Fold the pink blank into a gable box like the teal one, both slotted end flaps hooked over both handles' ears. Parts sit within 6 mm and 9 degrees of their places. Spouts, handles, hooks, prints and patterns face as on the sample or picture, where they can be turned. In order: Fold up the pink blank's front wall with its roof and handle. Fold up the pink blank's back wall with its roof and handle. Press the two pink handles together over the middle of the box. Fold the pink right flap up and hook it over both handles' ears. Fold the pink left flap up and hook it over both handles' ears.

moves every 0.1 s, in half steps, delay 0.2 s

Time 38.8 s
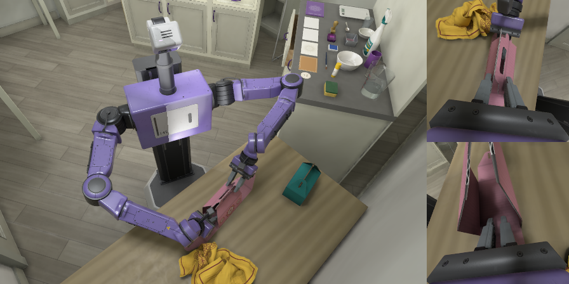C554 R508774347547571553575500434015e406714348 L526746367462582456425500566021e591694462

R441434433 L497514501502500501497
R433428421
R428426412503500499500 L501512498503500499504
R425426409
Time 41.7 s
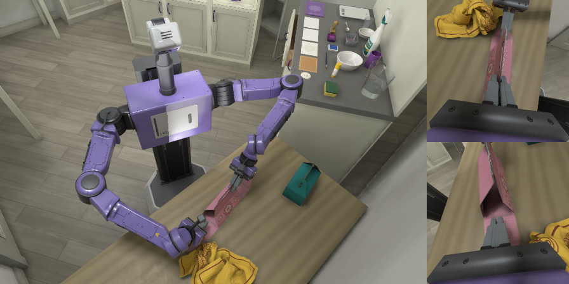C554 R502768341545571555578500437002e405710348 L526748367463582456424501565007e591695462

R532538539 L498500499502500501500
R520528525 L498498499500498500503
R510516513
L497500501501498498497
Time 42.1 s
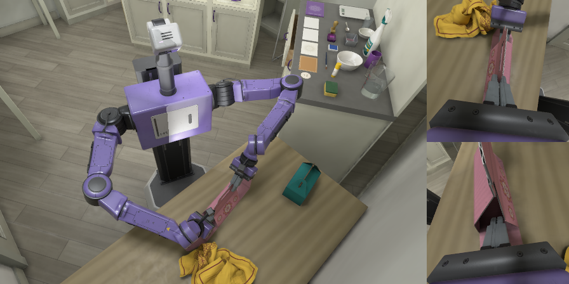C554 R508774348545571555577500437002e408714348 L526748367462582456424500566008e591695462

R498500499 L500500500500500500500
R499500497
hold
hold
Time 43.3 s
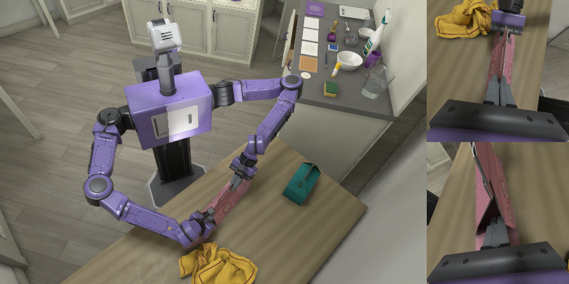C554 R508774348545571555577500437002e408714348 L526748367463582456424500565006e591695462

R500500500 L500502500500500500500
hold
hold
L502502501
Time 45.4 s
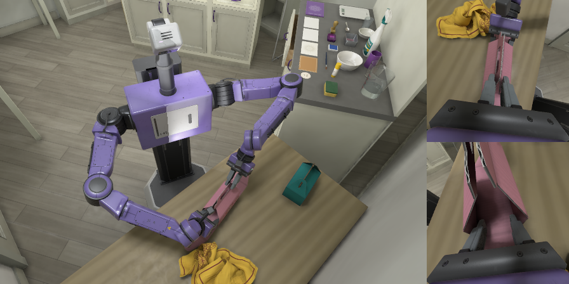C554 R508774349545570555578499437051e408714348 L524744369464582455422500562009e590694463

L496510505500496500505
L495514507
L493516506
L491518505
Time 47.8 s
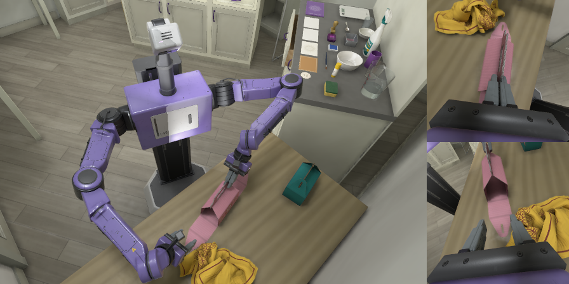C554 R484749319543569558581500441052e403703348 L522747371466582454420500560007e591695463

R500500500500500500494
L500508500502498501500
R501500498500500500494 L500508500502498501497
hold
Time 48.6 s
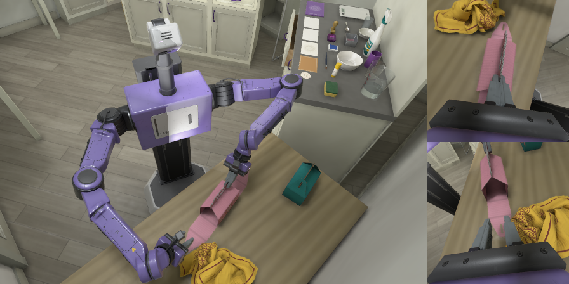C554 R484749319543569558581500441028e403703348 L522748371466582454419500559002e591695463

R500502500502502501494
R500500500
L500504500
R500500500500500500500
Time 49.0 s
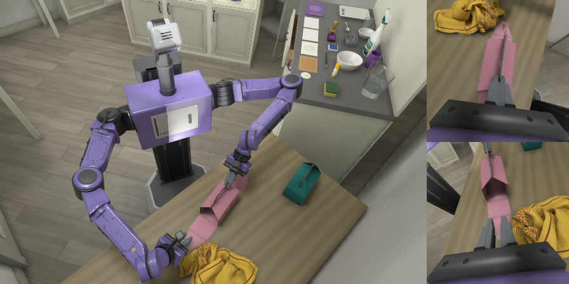C554 R484749319543569558580500441016e403703348 L522748371466582453419500559003e591695463

hold
R499502497
R491508485
R480518470 L502504501
R474530459 L507502505494500504500
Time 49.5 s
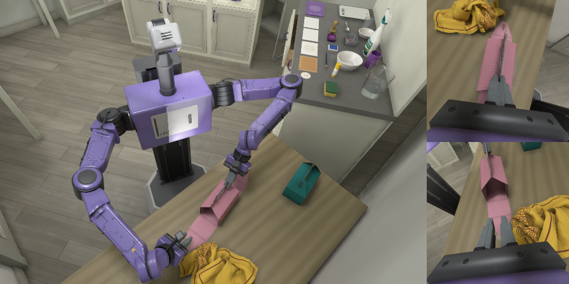C554 R484749319543569558580500440016e403703348 L522748371466582453419500559003e591695463

R470542457 L511502511488500508500
R477552467 L517498522478500517500
R486562481 L523496529472498521500
R496572494 L522496531472498521500
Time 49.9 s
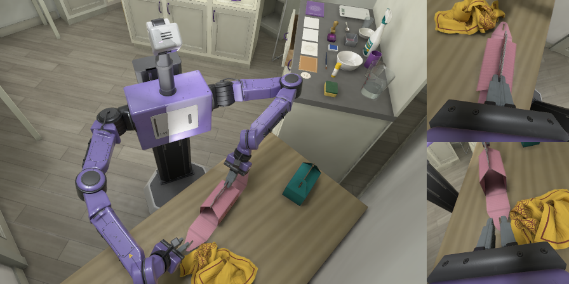C554 R480754313543569558580500440016e407706348 L523748372464579451419500559003e591698469

R504578506 L520496525475500518500
R510564513 L512498518484500513500
R516542519
R521516528
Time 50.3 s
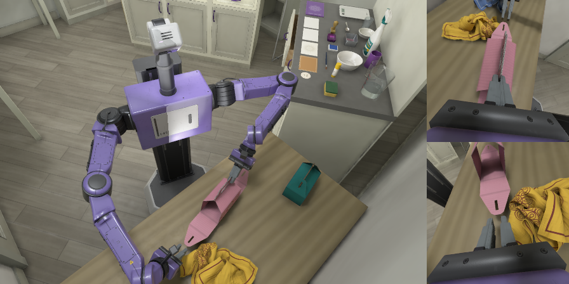C554 R479765312543569558580500441016e408711348 L526747376456566440419500558003e590708484

R525496534 L502504501500500500500
R523472533 L496506494507500494500
R521452528503498499500 L491508485513500488500
R519438523503498497500 L484510476522500483500
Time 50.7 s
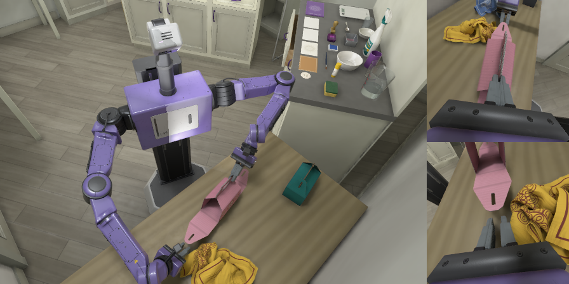C554 R482768317543569558580500440016e406712348 L526747377455564438419499559003e590709485

R520438525506498496500 L480512470528500479500
R526444532509500495500 L480512470530500480500
R532452543509500493500 L483512473525500482500
R537456552509500493500 L488508482516500487500
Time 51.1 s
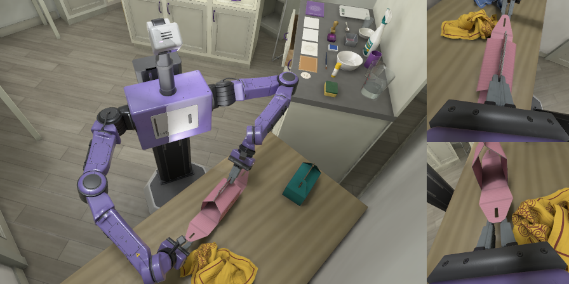C554 R485759321543568559581500441016e404708348 L524748374461574446419499559003e591700471

R543458559509500493500 L494506489509500493500
R546458562509500493500
R548460563509500493500
R543468559509500495500e500492500
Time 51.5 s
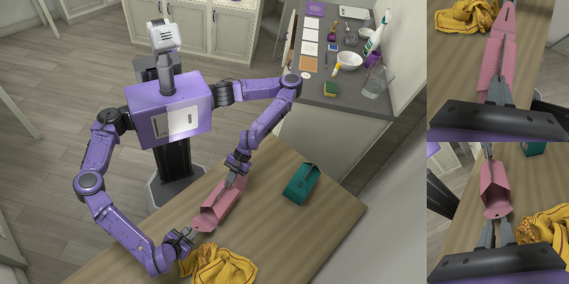C554 R491752328546563563581500441016e402707348 L522748371466582453419500559003e591695463

R539476553509500495500
R531484545
R526490537506500496500
hold
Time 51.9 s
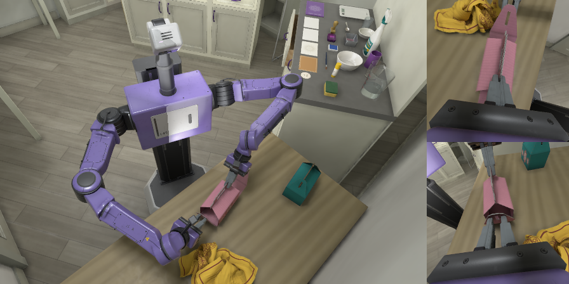C554 R498747337547559565581500441016e402706348 L522748371466582454419499559003e591695463

hold
R503500503
hold
hold
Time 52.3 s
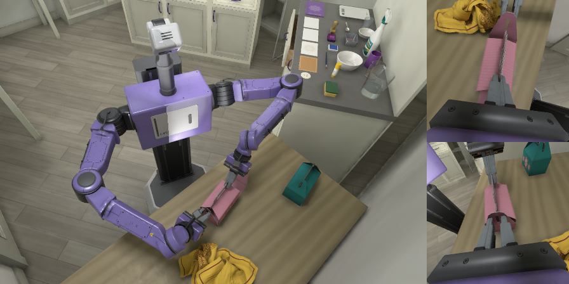C554 R500746341548557566581500441016e402706348 L522748371466582454419499559003e591695463

hold
R508498507 L500502500
R515496517
R522496526 L500500500
R525496530
R523500529
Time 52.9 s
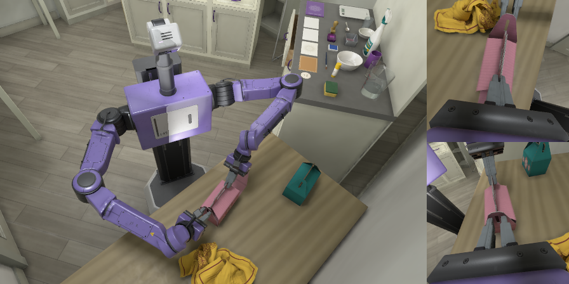C554 R501746342548557566581500441016e403706348 L522748371466582454419499559003e591695463

R521502528
R518504525
R515504521
R511504515
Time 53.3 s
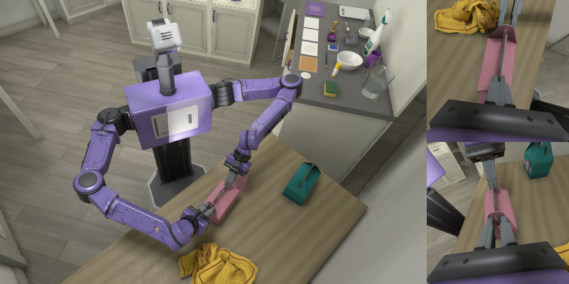C554 R505746347548557566581500441016e404707348 L522748371466582454419499559003e591695463

R507504509
hold
R501504503
R499502497
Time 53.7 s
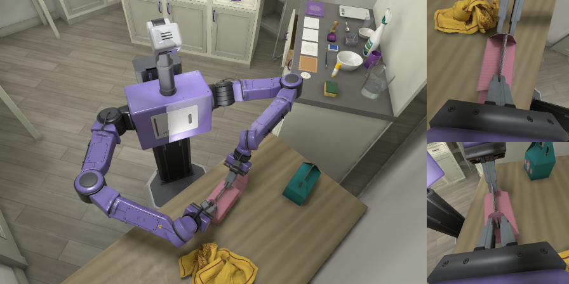C554 R506746349548557566581500441016e404707348 L522748371466582454419499559003e591695464

R495502491
R493502491
hold
hold
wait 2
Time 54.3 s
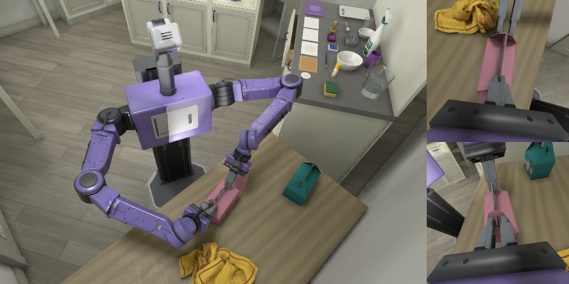C554 R506746348548557566581500441016e404707348 L522748371466582454419499559003e591695463

R500500500500500500494 L502496501500500500513
L503486503
R500500500500500500497 L510460513
L518436525
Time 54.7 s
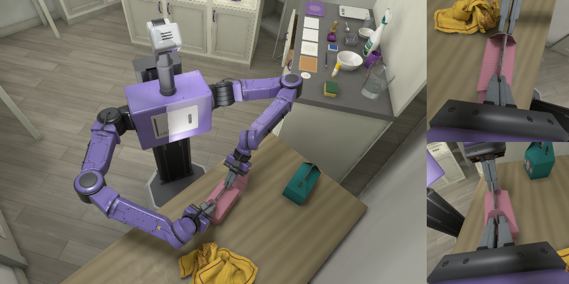C554 R505746348548557566581500441010e404707348 L522748371466582454419499559016e591695464

R500500500500500500497 L530434536
L541450547497504501500
R499500497501502498500 L560472559494512504500
R498500495504502495500 L580488574490518509500
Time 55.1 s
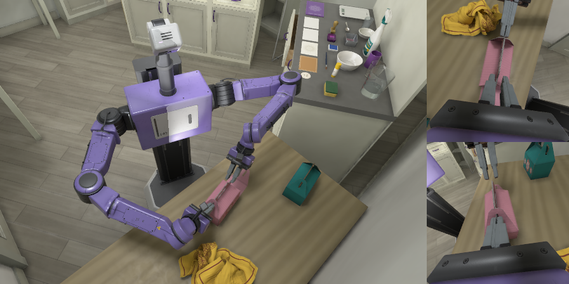C554 R505746348548557566581500441002e404707348 L526739376466582453419500559016e591696471

R494498489510506491500 L595496584487520512500
R489498485515508489504 L603504592486518514500
R487498479519512486500 L604526590487512512500
R485498479519512484500 L602552587487508510500e418600622
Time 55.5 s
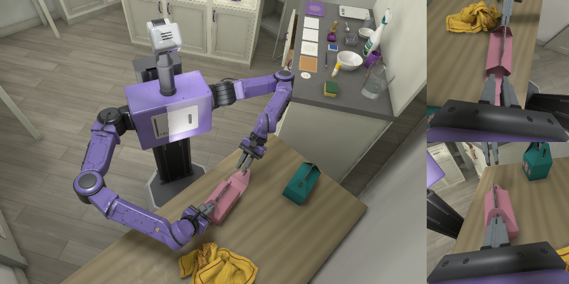C554 R505746346552553567579500439002e402709348 L539737387457577452425499566016e587713492

R485500479519512484500 L597582581490504509500e413578607
R487500479517510485500 L587602572493502508500e419554588
R490498483514510486500 L568614556496500505500e436530567
R491500485513508490500 L543616537e457516543
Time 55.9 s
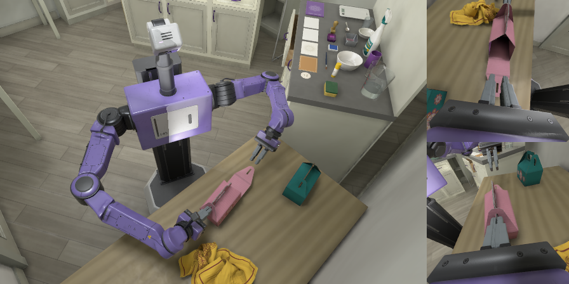C554 R503746343560541569575500434002e398713348 L554746400451570448427500568016e575727510

R494500489509506493500 L521608517
L504594502
L491568490
L483540482
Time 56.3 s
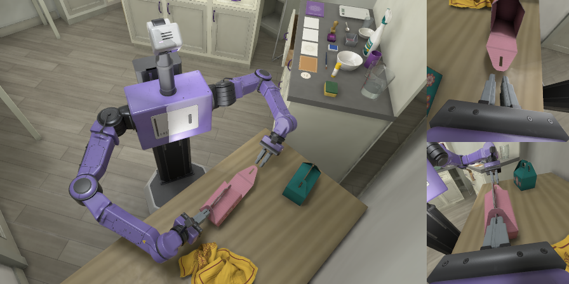C554 R501746341564535569573501432002e396716349 L559763404451569448427499568016e569729515

L476514475
L471494471
R504500506494500504500 L471472471497500501500
R512500513487500510500 L476452475
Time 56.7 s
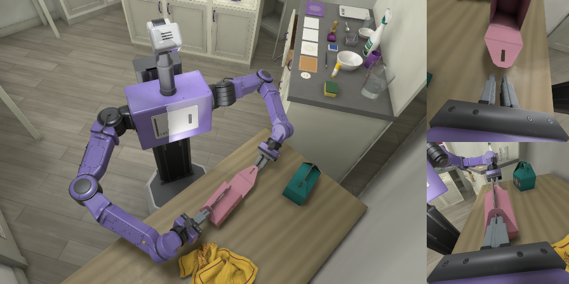C554 R501746341564534569573501431002e396716349 L556768400451570448427500568016e572729512

R521500524479500519500 L479440476496500505500
R525500528475500524500 L478436476496500505500
R525502528475500524500 L472444469493500506500
R522502524476500521500 L464450461491500507500
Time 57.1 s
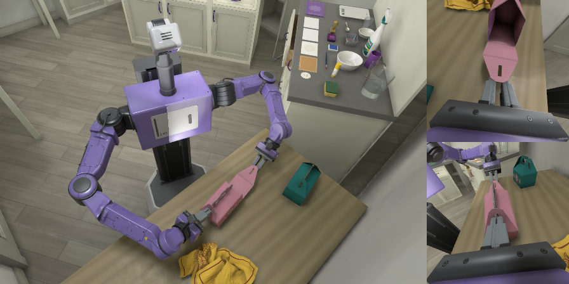C554 R504746344561545565573500431002e397712348 L553760396450568447427499568016e574728509

R515502515483500515500 L456456454490500509500
L450458447490500509500
L447460444492500510500
L448462442493500508500
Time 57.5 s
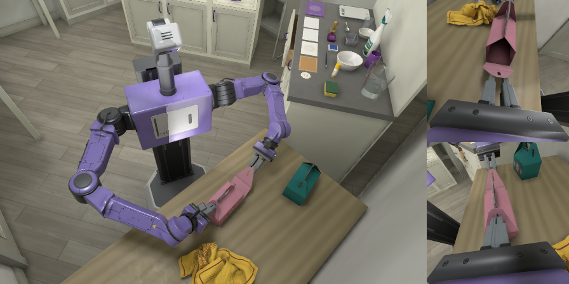C554 R507746347556557560573500431002e400708348 L547753390447564444427500568016e579726504

L451468445493500506500
L455476451493498506500
L462484461
L470490468494498504500
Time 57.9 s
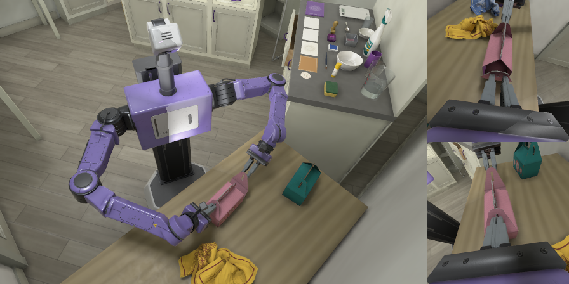C554 R507746347556557560573500431002e400707348 L539748381445560442427499568016e585720496

L480494481497500503500
hold
hold
hold
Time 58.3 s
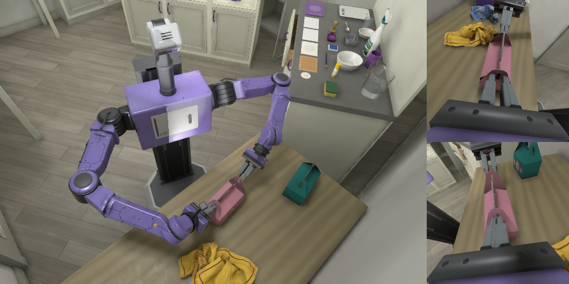C554 R507746347556557560573500432002e400707348 L535746378444558440427500568016e587716492

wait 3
L500498500
hold
hold
L500498500
hold
hold
L494498493
L489496485
L483496478
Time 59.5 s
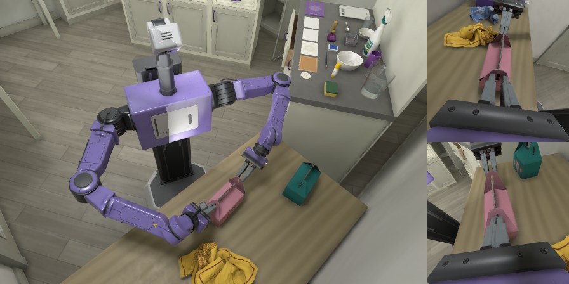C554 R507746347556557560573500432002e400707348 L535746378444557440427500568016e587716491

L480498475
L478500476
L476502475
L479504478
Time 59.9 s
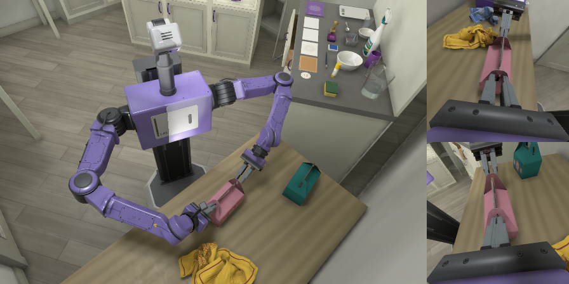C554 R507746347556557560573500432002e400707348 L532745374444558440427500568016e589710486

L482504482
L488504487
L493502491
hold
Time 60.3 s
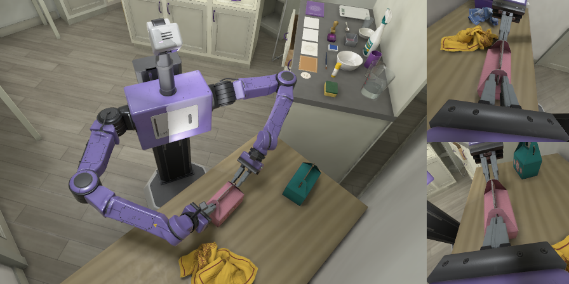C554 R507746347556557560573500432002e400707348 L529746371444558440427500568016e590705481

L498502499
L503502503
L507500509
hold
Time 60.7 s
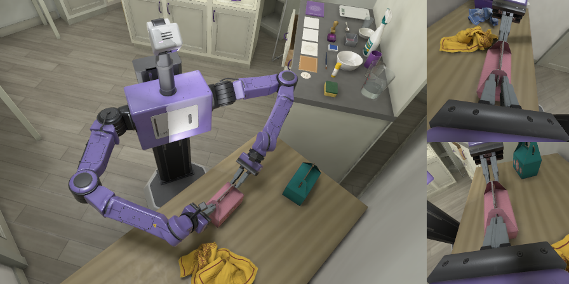C554 R507746347556557560573500431002e399707348 L529746370444557440427500568016e590705481

L506500507
hold
hold
hold
